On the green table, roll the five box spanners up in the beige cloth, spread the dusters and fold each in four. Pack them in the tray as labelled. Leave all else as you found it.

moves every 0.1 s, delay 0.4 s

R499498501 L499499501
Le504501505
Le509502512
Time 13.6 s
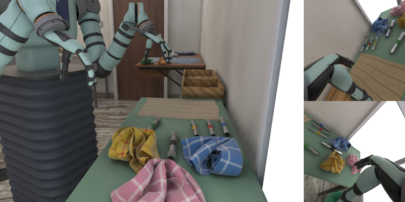C517 R454525382500600500586500449081t513490603i518589604m503590605e379529391 L502525476500600500414500551080t513510603i518411604m503410605e441537508

Le511502514
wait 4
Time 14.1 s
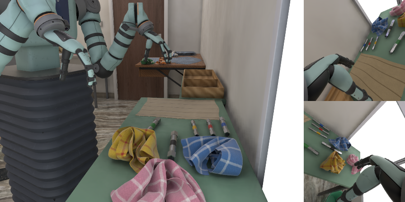C517 R454525382500600500586500449081t513490603i518589604m503590605e379529391 L502525476500600501414500551080t513510603i518411604m503410605e443538512

B504497508
B512493522
R501500499 L501499499 B522488537
B529484550
B535482560
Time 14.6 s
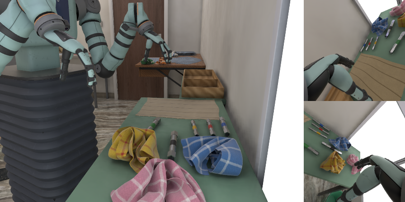C517 R455524383500600500586500450081t513490603i518589604m503590605e380529390 L502525477500600500414500550080t513510603i518411604m503410605e444538512

B538480565
B538480566
B536481562
B531483554
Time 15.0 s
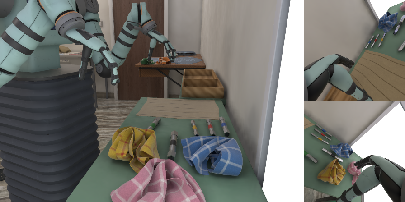C517 R474524383500600500592500461081t513490603i518589604m503590605e402529379 L509525482500600500408500540080t513510603i518411604m503410605e448538509

B524487542
B516492527
B507496511
hold
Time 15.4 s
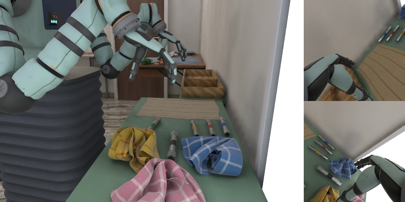C517 R504525386500600500598500479081t513490603i518589604m503590605e433529370 L519525490500600500402500521080t513510603i518411604m503410605e453538505

hold
hold
hold
hold
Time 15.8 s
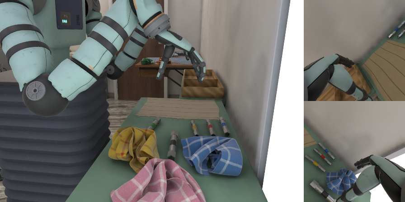C517 R514525389500600500599500486081t513490603i518589604m503590605e441529368 L522525494500600500401499514080t513510603i518411604m503410605e454538505

R500504500t500502501i500499501m500499500 L499499507500502500500t500498501i500501501m500501500e501501509
R498509500t500510503i500494502m500496501 L496498515500504500500t500491503i500506502m500503501e502502519
R497510500t500504501i500496501m500495500 L496498518500505500500t500497501i500503501m500504500e503502523
R497510500t500506501i500495501 L496498517500506500500t500490502i500507501m500505500e503502524
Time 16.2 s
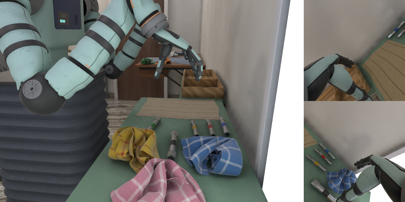C517 R514525389500600500599500486081t513490603i518589604m503590605e441529368 L522525494500600500401500514080t513510603i518411604m503410605e454538505

R498512500t500515502i500490502m500494500 L497499517499505500500t500499500i500499500m500501500e503502526
R499512499t500502500i500501499m500497500 L498499517499505500500t500499499i500500499m500504500e502501528
R499511499t500499499i500505498m500496500 L498498516500505500500t500501499e501499530
R499511499t500496498i500505497m500496499 L497498516500505500500t500498499i500499499m500504500e500497532
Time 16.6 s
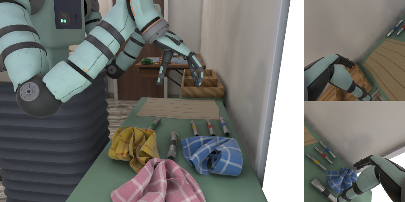C517 R513530389500600500599500486075t513496605i518581607m503585605e437531368 L521525501500600501402500522075t513504605i518417606m503415605e455538514

R498511499t500500499i500499498m500495500 L497499517500505500500i500498499m500504500e499497534
R498511500t500503499i500496498m500495500 L497499517500506500500t500496500i500500499m500505500e498496534
R499511500t500504500i500499499m500496500 L497498516500506500500i500497499m500501500e497494533
R499511499500501500500t500505500i500496500m500495500 L497498516499505500500t500487501i500501500m500503500e496493530
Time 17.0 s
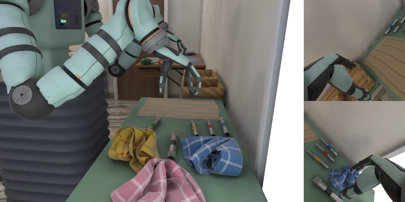C517 R513535388500600500599500486067t513500605i517578607m503581605e433532367 L520525507500600500404500528070t513502605i518420607m503418605e456538527

R498511499t500505500i500497500m500499500 L497499516499505500500t500497500i500495498m500504500
R498511499t500513500i500491500m500496500 L497499516500505500500t500498500i500500498m500505500
R498511499t500503500i500497500m500495500 L497498516500505500500i500500498m500504500
R498512499t500504500i500497500m500497500 L497498516500505500500t500498500i500503498m500505500
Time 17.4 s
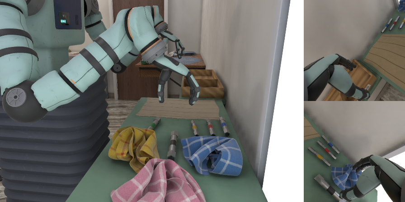C517 R513541388500600500599500486060t513503604i517576605m504575605e430533367 L519525514500600500407500537063t513498605i517423607m504422605e454536542

R499512499t501514498i500490499m500494499 L497498516500505500500i500506499
R499511499t500504500i500495500m500496500 L497499516500505500500t500494500i501500500
R499511499i500497500m500495500 L497499516500505500500t500500499i501500500m500502500e497498506
R498511499t500503500i500497500m500498500 L497498515500505500500t500497500i500503500m500504500e498498505
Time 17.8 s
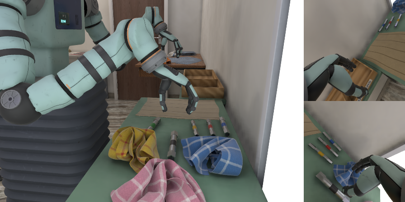C517 R513547388500600500599500485046t513511605i517569605m504570605e427534367 L518525523500600500411500545054t513493605i517425606m504428606e452535548

R498511499t501516496i500490498m500496499 L497498515501505500500t500497500i500505500e498497507
R499510499t500501500i500498500m500496500 L497499515501505500500
R499506499t500505499i500496500 L498499509500503500500i500504500
Rt499492502i500504501 Lt500497499i500502499m500502499
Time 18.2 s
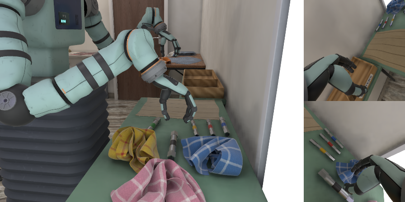C517 R513552387500600500599500485035t513517604i517563605m504565605e424535367 L518525529500600499414500551049t513490605i518427606m504431606e450534551

L499498500t500489498i500507499m500504499
Lt500499500i500502500m500501500
Lt500503500m500499500
hold
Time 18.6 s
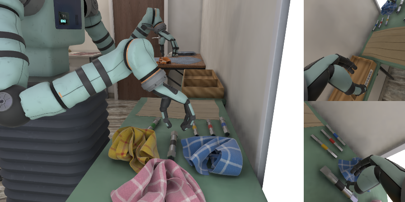C517 R512556387500600500599500485023t513524604i517558605m504561605e423535367 L517525534500600500417500556040t513487605i518433605m504434605e449533554

R499497500 Lt500503500i500499500
L498497500
hold
hold
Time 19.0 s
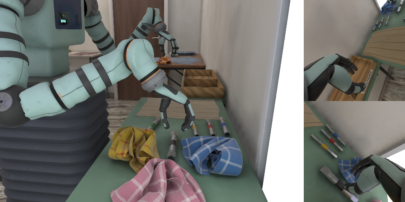C517 R512556387500600500599500485030t512518605i517561605m504560605e423535367 L517525534500600500417500556037t513485604i518435605m504435605e449533554

hold
R498509500
R497519500
R497522499
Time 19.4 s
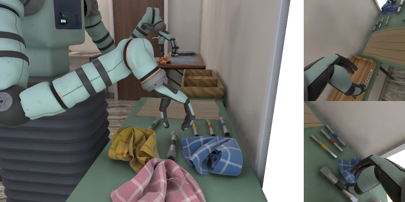C517 R512556387500600500599500485030t512518605i517561605m504560605e423535367 L517524534500600500417500556039t513487604i518434605m504435605e449533554

R498521499500501499500
R499512500
R499503500
hold
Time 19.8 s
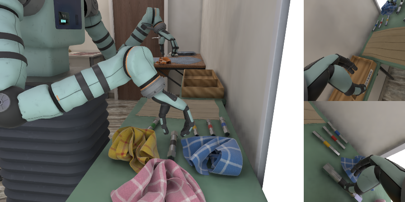C517 R512564387500600500599500485030t512518605i517561605m504560605e421536367 L517524534500600500417500556039t513487604i518434605m504435605e449533554

hold
R499499500
R499500500
R499501500
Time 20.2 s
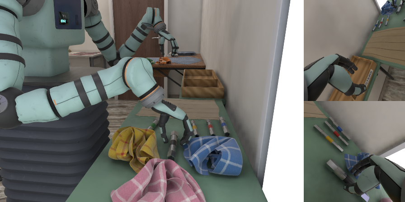C517 R512566387500600500599500484030t512518605i517561605m504560605e419536368 L517524534500600500417500556039t513487604i518434605m504435605e449533554

R499501500
R499502500
R499502500
R499501500
R499501500
R499502500
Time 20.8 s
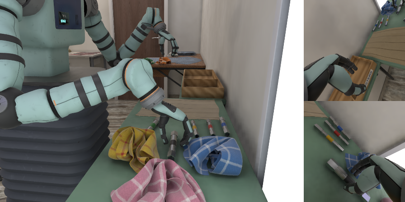C517 R512567387500600500599500484030t512518605i517561605m504560605e419537368 L517524534500600500417500556039t513487604i518434605m504435605e449533554

R499502500
R499501500500499501500
R499501500
R499503500500500500500
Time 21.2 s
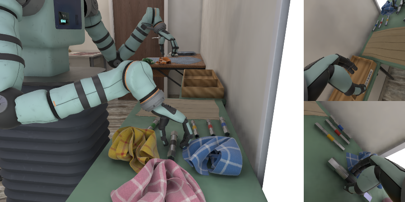C517 R512569387500600500599500484030t512518605i517561605m504560605e419537368 L517524534500600500417500556039t513487604i518434605m504435605e449533554

R499499500i501499500
hold
hold
hold
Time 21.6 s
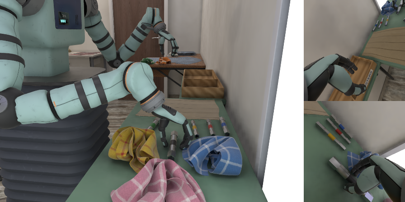C517 R512569387500600500599500485030t512518605i517561605m504560605e419537368 L517524534500600500417500556039t513487604i518434605m504435605e449533554

hold
hold
R500498500t500503499i500498500m500498500
Rt501504499i500499500m500499500
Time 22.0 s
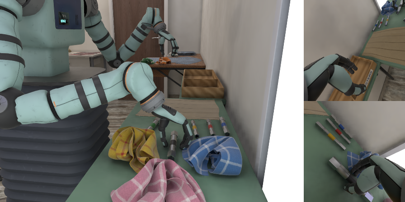C517 R512569387500600500599500485030t512518605i518560605m504560605e419537368 L517524534500600500417500556039t513487604i518434605m504435605e449533554

Rt501509498i499496499m500498499
Rt500503500i500496500m500496500
Rt500497501
Ri500497501m500497501
Ri500496500m500496500
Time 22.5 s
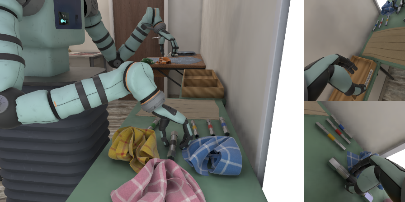C517 R512569387500600500599500485024t513522604i518558605m504559605e419537368 L517524534500600500417500556039t513487604i518434605m504435605e449533554

Ri500495500m500495500
Ri500495500m500495500
Ri500495500m500495500
Ri500494500m500495500
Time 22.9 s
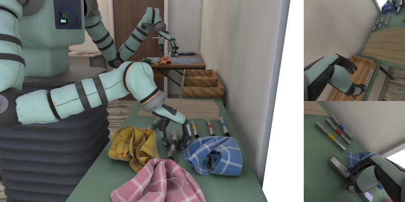C517 R512569387500600500599500485021t513520605i518553605m504553605e419537368 L517524534500600500417500556039t513487604i518434605m504435605e449533554

Ri500494500m500495500
Ri500494500m500495500
Rt500506499i500497498m500499499
Rt501513497i499494497m500499498
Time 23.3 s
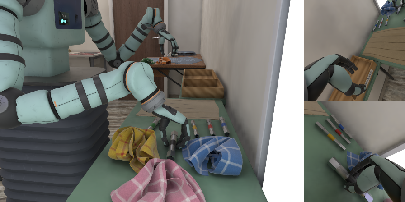C517 R512569387500600500599500485017t513519605i518548606m504548605e419537368 L517524534500600500417500556039t513487604i518434605m504435605e449533554

Rt501519496i499492496m500497498
Rt501519495i499489496m500495498
Ri499488495m500494498
hold
